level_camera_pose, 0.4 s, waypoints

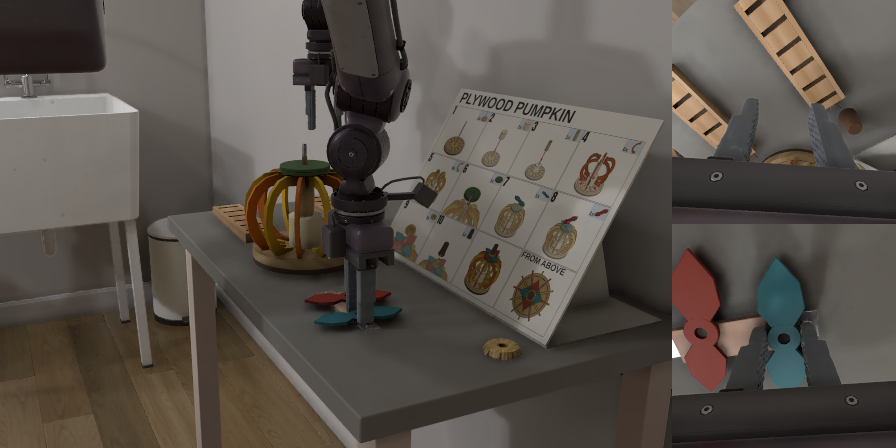R 31 366 884, 2 100 0, 35 0 -94, 27. L -21 203 1404, 0 100 0, 96 0 -28, 40. Base. Camera 1146, 0 28 96, 100 0 0
R508591471502600500535500406027 L495551601500600500596500472040 B500500500

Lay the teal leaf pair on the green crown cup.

R506578476501600500528500404018
